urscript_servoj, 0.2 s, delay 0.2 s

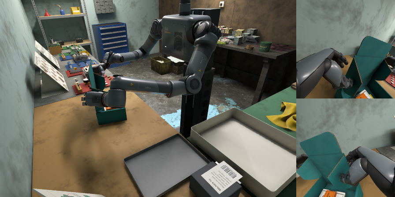R joints 4 43 -19 117 42 -32 65, 598 -154 184, 25 81 -53, 97 -23 11, 32, tips 17 25 122, 26 73 124, 6 75 124, -15 74 121. L joints 35 24 -11 76 88 -62 3, 669 70 185, -23 -82 -53, -92 36 -16, 48, tips 16 -14 124, 26 -78 125, 6 -78 124, -15 -78 121. Torso joints 691. Base. Camera 797 857 597, -42 -76 -50, -86 50 -5
servoj([0.0735, 0.7536, -0.3321, 2.0395, 0.7346, -0.5590, 1.1386]) # right
rq_move(169) # right
set_thumb([0.017, 0.025, 0.122]) # right
set_index([0.026, 0.073, 0.124]) # right
set_middle([0.006, 0.075, 0.124]) # right
set_ring([-0.015, 0.074, 0.121]) # right
servoj([0.6148, 0.4261, -0.1905, 1.3264, 1.5397, -1.0819, 0.0490]) # left
rq_move(128) # left
set_thumb([0.016, -0.014, 0.124]) # left
set_index([0.026, -0.078, 0.125]) # left
set_middle([0.006, -0.078, 0.124]) # left
set_ring([-0.015, -0.078, 0.121]) # left
set_torso([0.691])
set_base([0.000, 0.000, 0.0000])

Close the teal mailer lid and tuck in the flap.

servoj([0.1126, 0.6903, -0.3490, 2.0151, 0.6659, -0.6285, 1.1989]) # right
rq_move(255) # right
set_thumb([0.019, 0.050, 0.115]) # right
set_index([0.024, 0.052, 0.119]) # right
set_middle([0.006, 0.062, 0.122]) # right
set_ring([-0.014, 0.066, 0.121]) # right
servoj([0.5947, 0.4186, -0.2296, 1.3906, 1.4822, -1.0519, 0.1497]) # left
rq_move(160) # left
set_thumb([0.017, -0.025, 0.123]) # left
set_index([0.026, -0.073, 0.125]) # left
set_middle([0.006, -0.075, 0.124]) # left
set_ring([-0.015, -0.075, 0.121]) # left
set_base([0.000, 0.000, -0.0005])
